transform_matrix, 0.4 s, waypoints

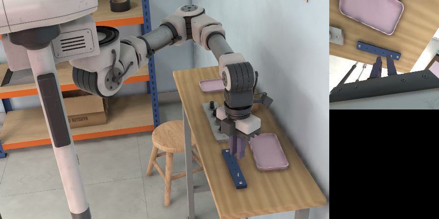R 542 -194 873, 0 0 -100, 33 -94 0, 15. Base. Camera 120 -1015 1579, 23 82 -52, 95 -31 -7
matrix: 0.943 0.333 0.005 0.542 0.333 -0.943 0.004 -0.194 0.006 -0.002 -1.000 0.873; gripper: 0.015
base: 0.000 0.000 0.000

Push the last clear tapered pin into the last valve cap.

matrix: 0.944 0.330 0.010 0.536 0.330 -0.944 -0.001 -0.217 0.010 0.004 -1.000 0.856
